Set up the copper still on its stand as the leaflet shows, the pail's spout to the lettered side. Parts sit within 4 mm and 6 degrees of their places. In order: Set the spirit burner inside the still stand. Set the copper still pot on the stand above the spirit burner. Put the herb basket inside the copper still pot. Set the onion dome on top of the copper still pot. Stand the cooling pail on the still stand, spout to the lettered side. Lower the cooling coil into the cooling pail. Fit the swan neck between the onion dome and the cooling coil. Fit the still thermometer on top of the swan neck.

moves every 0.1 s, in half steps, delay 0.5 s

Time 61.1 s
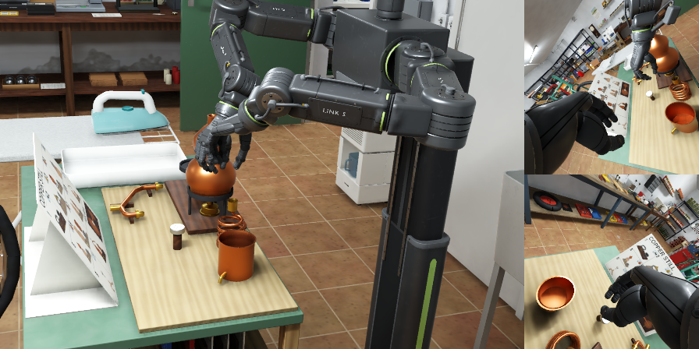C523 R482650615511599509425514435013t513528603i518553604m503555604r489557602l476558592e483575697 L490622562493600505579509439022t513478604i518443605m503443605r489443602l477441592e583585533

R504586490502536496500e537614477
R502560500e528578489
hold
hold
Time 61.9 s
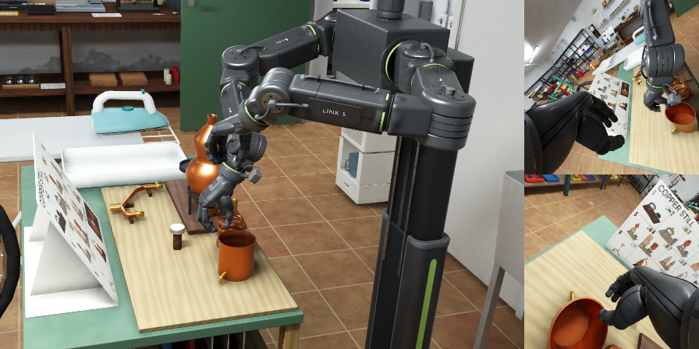C523 R484679600520598505405521477021t513522604i517556605m503557606r489557602l476558592e493605675 L490622562493600505579509439022t513478604i518443605m503443605r489443602l477441592e583585533

hold
R502502502
R502518502e510522496
R502536500e518540497
R500550500e526554497
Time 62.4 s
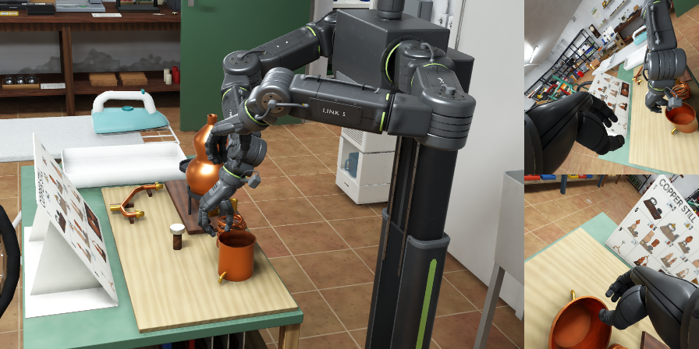C523 R485680600520598505405521478021t513522604i517556605m503557606r489557602l476558592e494607675 L490622562493600505579509439022t513478604i518443605m503443605r489443602l477441592e583585533

R502552500e530556497
R502538502e522540497
Re514522497
hold
hold
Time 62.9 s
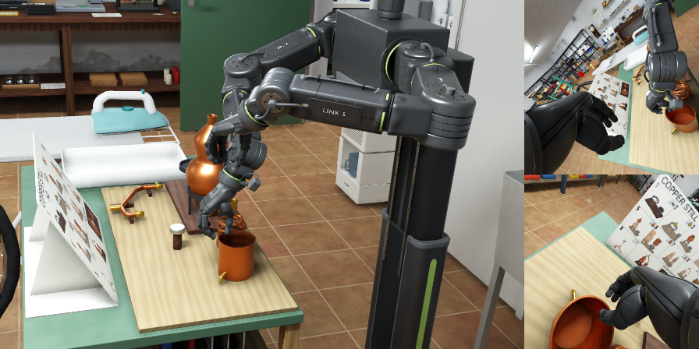C523 R485683600520598505405521478021t513522604i517556605m503557606r489557602l476558592e495609675 L490622563493600505579509439022t513478604i518443605m503443605r489443602l477441592e583585533

hold
hold
hold
Rt500504500i500495500m500494499r500495500l501494500
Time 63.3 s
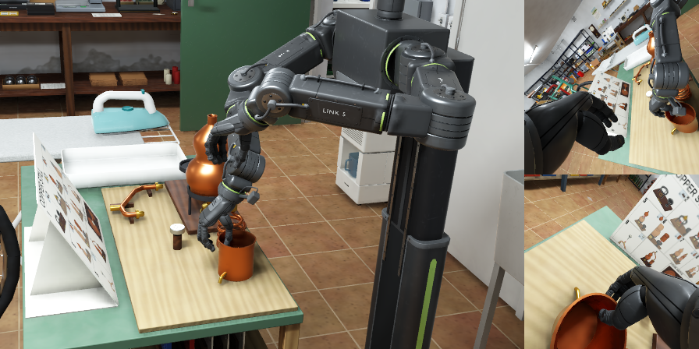C523 R485690599521598505405521478021t513522604i517556605m503557606r489557602l476558592e498616675 L490622562493600505579509439022t513478604i518443605m503443605r489443602l477441592e583585533

hold
Ri500495500m500494500r500494500l500494500
Rt500503500i500495500m500495500r500494500l500494500
Ri500495500m500495500r500494500l500495500
Rt499503501i500495500m500495500r500494500l500494500
Rt499503501i500495500m500495500r500494500l500495500
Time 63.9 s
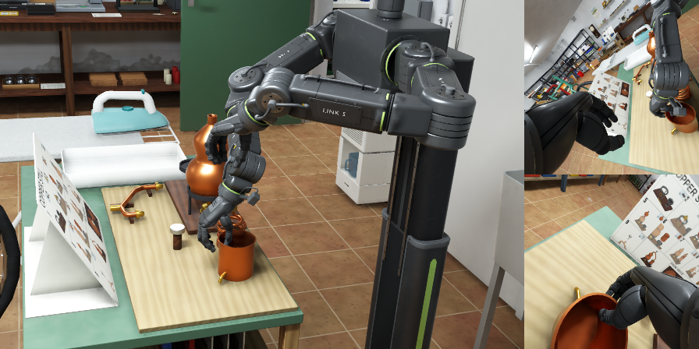C523 R485690599520598505405521478017t513524604i517554605m503554605r489554602l477555592e499617675 L490622562493600505579509439022t513478604i518443605m503443605r489443602l477441592e583585533

Rt500504500i500495500m500495500
Rt500506500i500499500
Rt500506499m500499499
R502490504t500502499i500498499m500498499r500499500l500499500
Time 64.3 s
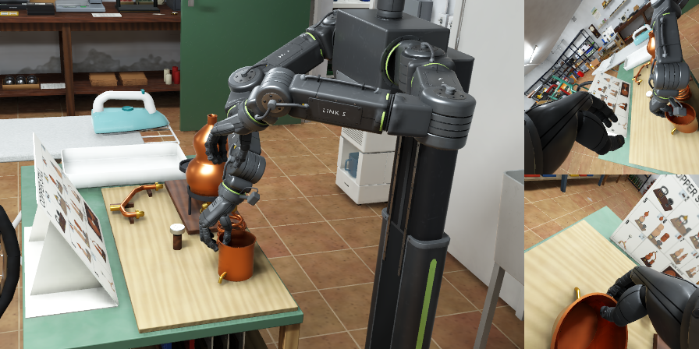C523 R485690599520598505405521478007t513527604i517548605m503547605r489547603l477548592e499617675 L490622562493600505579509439022t513478604i518443605m503443605r489443602l477441592e583585533

R502472504500498500500t502517493i499487496m501494497r500496500l500496500e496502508
R500450504500488500500t504531482i498478490m501489494e487494517
R498432506500474500500t507540471i498474485m502486492e475478525
R492422508500462500500e465456529
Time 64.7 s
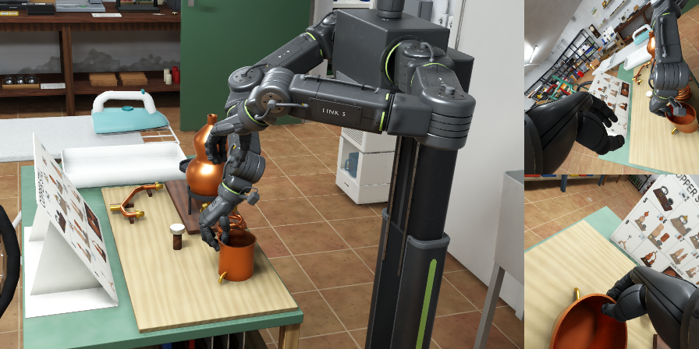C523 R484690599520598505405521478000t513531605i517545606m503543606r489542603l477544592e499617675 L489622562493600505579509439022t513478604i518443605m503443605r489443602l477441592e583585533

R488420512500454500500t506539472e461448532
R485424517500452498500t506538473i497475485e463448537
R481430521500450498500
R475434525500450498500
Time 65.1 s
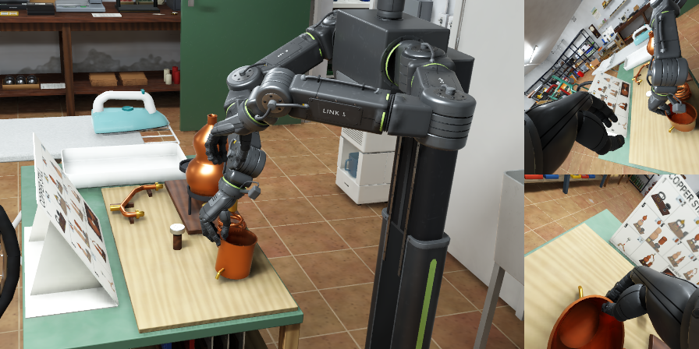C523 R485685599520598505405521475000t513533604i518543606m504542605r489539603l476541592e498617677 L490622562493600505579509439022t513478604i518443605m503443605r489443602l477441592e583585533

R469438531502450498500
R465442535502450498500
R462448540500452500500
R458454542500452500500
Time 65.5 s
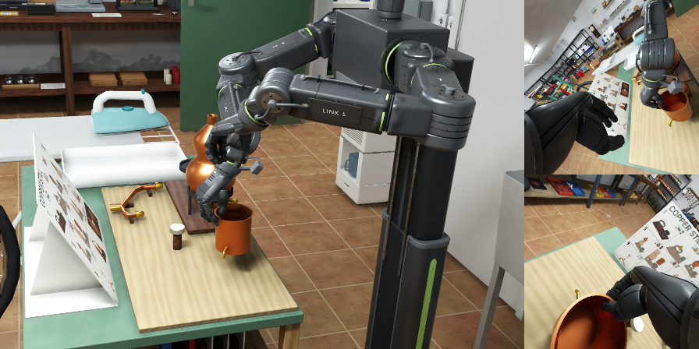C523 R482673601518598510415521452000t513535604i518543606m503542605r489538603l477540592e492609682 L490622563493600505579509439022t513478604i518443605m503443605r489443602l477441592e583585533

R452456546500452500500
R448460550502452498500
R442464556502450498500
R438468560500450500500
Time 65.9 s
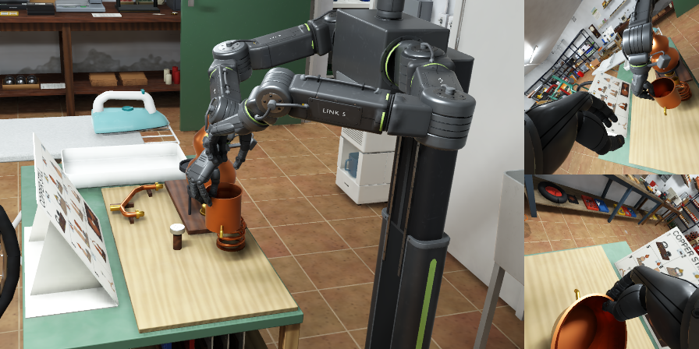C523 R477663606515598515432521430000t513535604i518543606m503542605r489538603l477540592e487603690 L490622562493600505579509439022t513478604i518443605m503443605r489443602l477441592e583585533

R432472565500450500500e494484540
R431474569500450500500
R429476573502452500500
R433476577502452500500
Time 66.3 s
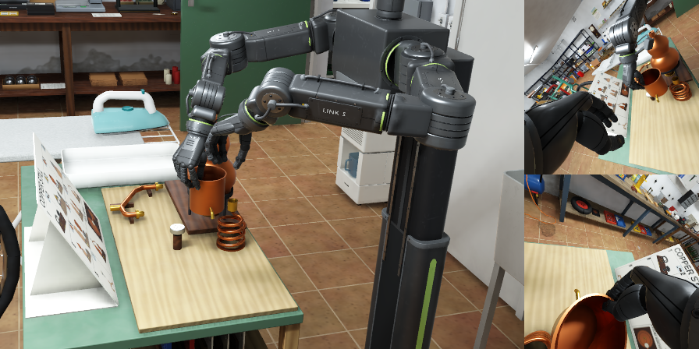C523 R469657613510598519454522414000t513535604i518543606m503542605r489538603l477540592e484599699 L490622563493600505579509439022t513478604i518443605m503443605r489443602l477441592e583585533

R439478582502450500500
R447478586502450500500
R455476590502450500500
R466476595502450502500e499484534
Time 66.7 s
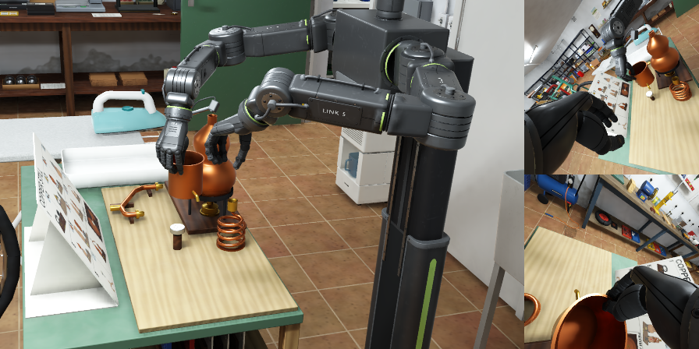C523 R457653624505598521480522404000t513535604i518543606m503542605r489538603l477540592e483596706 L490622563493600505579509439022t513478604i518443605m503443605r489443602l477441592e583585533

R478476599502450502500e500470542
R492474606502452502500t505538474i497474485m502486492e500456554
R506472614502452500500e505446566
R523472619502454500500e511438580
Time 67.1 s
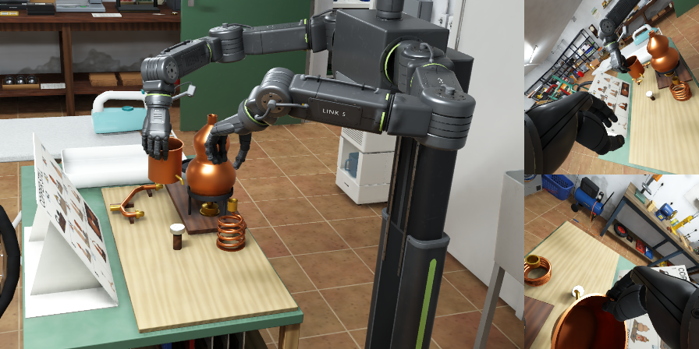C523 R447649637499597522507522403000t513535604i518543606m503542605r489538603l477540592e483596712 L489622562493600505579509439022t513478604i518443605m503443605r489443602l477441592e583585533

R537472621502456500500e519436585 Le494504500
R551474620504460500500e527440589
R563476616504464500500e536444591
R572482613504466500500e544460594
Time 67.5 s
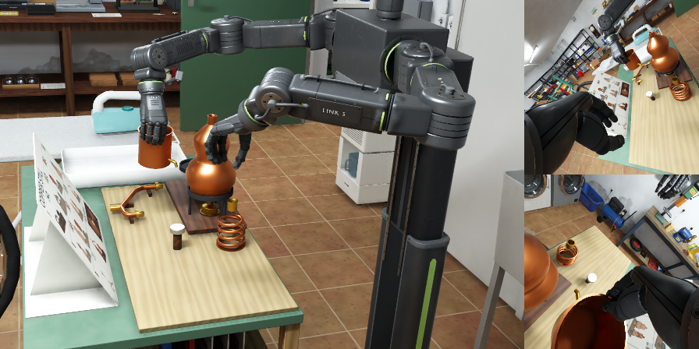C523 R443646653491597521533523409000t513535604i518543606m503542605r489538603l477540592e483592720 L489622563493600505579509439022t513478604i518443605m503443605r489443602l477441592e583585533

R576488611502468498500e547464588
R576500609502468498500e553480588
R576516607502468498500e555494582
R572536599504468500500
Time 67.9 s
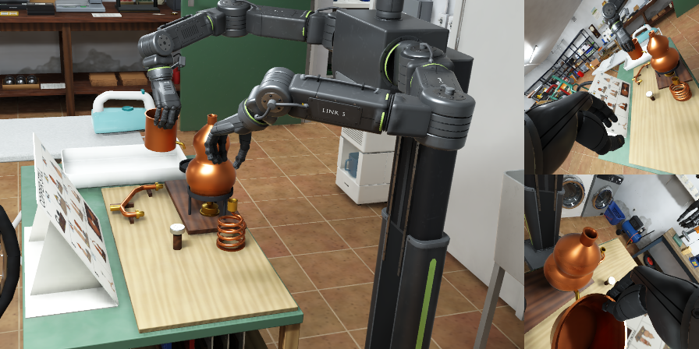C523 R448641672485597519555524420000t513535604i518543606m503542605r489538603l477540592e486582735 L489622563493600505579509439022t513478604i518443605m503443605r489443602l477441592e583585533

R566560590504468500500
R553580572504470500500
R538596553502472500500
R525592531502478502500
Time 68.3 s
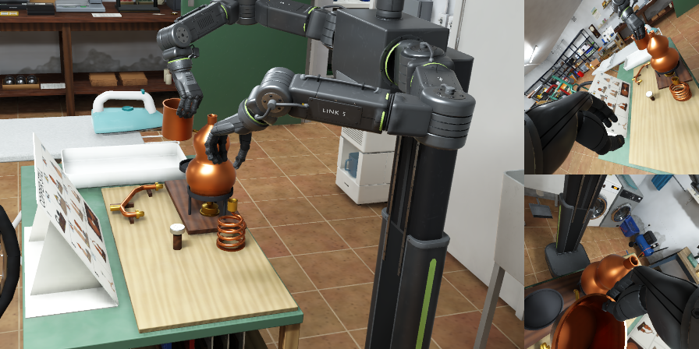C523 R459640690482597516569524431000t513535604i518543606m503542605r489538603l477540592e494576751 L490622563493600505579509439022t513478604i518443605m503443605r489443602l477441592e583585533

R515578515502486502500
R508552506502492502500
R506528502
hold
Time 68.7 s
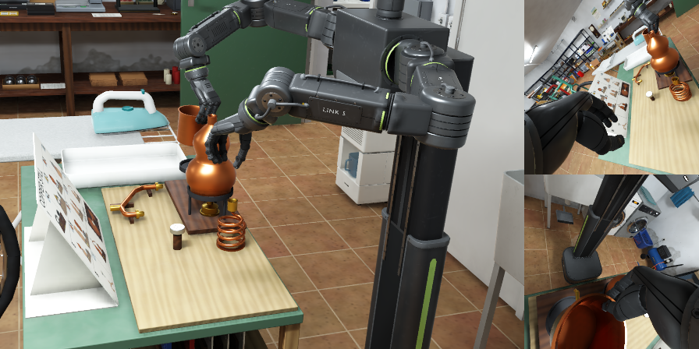C523 R469650704479597514580525445000t513535604i518543606m503542606r489538603l477540592e502579762 L490622563493600505579509439022t513478604i518443605m503443605r489443602l477441592e583585533

Rt505537474i497474484m501485490
hold
hold
hold
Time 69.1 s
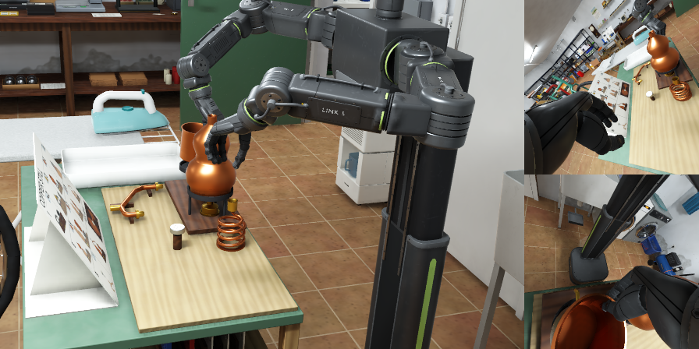C523 R471663707478597513584526452000t513535604i518543606m503542606r489538603l477540592e502584762 L489622563493600505579509439022t513478604i518443605m503443605r489443602l477441592e583585533

hold
hold
R502498500
hold
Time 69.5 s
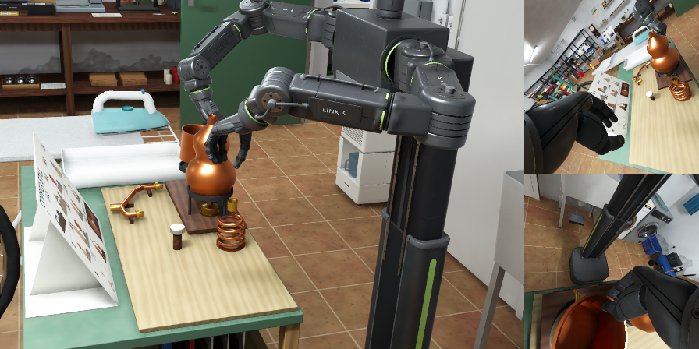C523 R471664707477597513584526452000t513534604i518543606m504542605r489538603l477540592e502584762 L490622563493600505579509439022t513478604i518443605m503443605r489443602l477441592e583585533

hold
R502494498496498494500
R502494496493496486500e487498486
R502500496493494484500
R502510498493494486500
R502516500
R502518500
